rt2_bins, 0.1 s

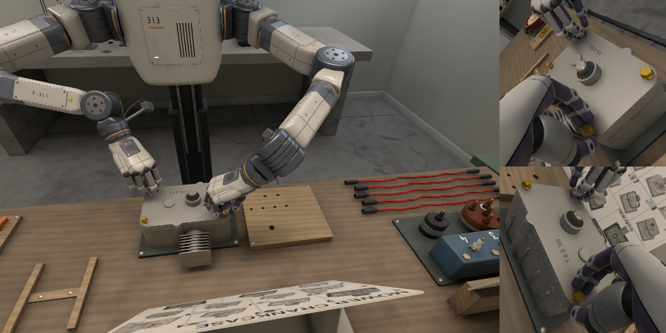R 454 -85 117, 4 2 -100, 80 60 4, 17, tips 15 31 124, 24 63 126, 6 63 125, -10 41 66, -22 39 60. L 563 105 118, -1 -4 -100, 22 97 -4, 16, tips 15 -31 124, 24 -63 125, 7 -63 126, -10 -40 66, -21 -39 60. Base. Camera 991 80 604, -76 14 -63, 16 99 3

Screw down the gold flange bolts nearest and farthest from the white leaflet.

0 128 127 128 128 128 154 210 128 128 128 128 128 128 128 128 128 128 128 128 128 128 128 128 127 128 128 128 155 211 128 128 128 128 128 128 128 128 128 128 128 128 128 128 128 128 128 128
